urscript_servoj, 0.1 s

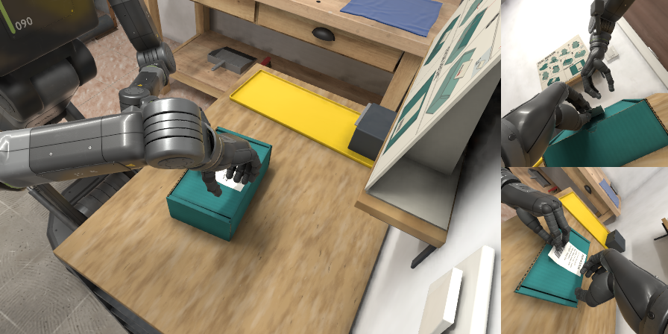R joints 80 22 -66 62 95 -75 -55, 590 -73 125, 11 -3 -99, 3 100 -3, 30, tips 15 24 124, 21 69 125, 4 69 125, -13 70 122, -27 72 110. L joints 18 9 -53 107 -69 -53 80, 504 -19 96, 87 -13 -47, -48 -6 -88, 0, tips 15 -42 124, 23 -52 125, 6 -53 125, -10 -43 56, -22 -42 51. Torso joints 291. Base. Camera 788 -374 611, -28 57 -77, 86 51 7
servoj([1.3925, 0.3862, -1.1445, 1.0906, 1.6565, -1.3144, -0.9642]) # right
rq_move(176) # right
set_thumb([0.015, 0.024, 0.124]) # right
set_index([0.021, 0.069, 0.125]) # right
set_middle([0.004, 0.069, 0.125]) # right
set_ring([-0.013, 0.070, 0.122]) # right
set_little([-0.027, 0.072, 0.110]) # right
servoj([0.3100, 0.1588, -0.9247, 1.8624, -1.2019, -0.9182, 1.4028]) # left
rq_move(255) # left
set_thumb([0.015, -0.042, 0.124]) # left
set_index([0.023, -0.052, 0.125]) # left
set_middle([0.006, -0.053, 0.125]) # left
set_ring([-0.010, -0.043, 0.056]) # left
set_little([-0.022, -0.042, 0.051]) # left
set_torso([0.291])
set_base([0.000, 0.000, 0.0000])

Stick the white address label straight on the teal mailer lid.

set_middle([0.004, 0.069, 0.126]) # right
set_little([-0.027, 0.071, 0.110]) # right
servoj([0.3108, 0.1584, -0.9241, 1.8635, -1.1995, -0.9185, 1.4004]) # left
set_thumb([0.015, -0.053, 0.120]) # left
set_index([0.022, -0.045, 0.123]) # left
set_middle([0.005, -0.048, 0.122]) # left
set_little([-0.021, -0.042, 0.051]) # left
set_base([0.000, 0.000, -0.0004])
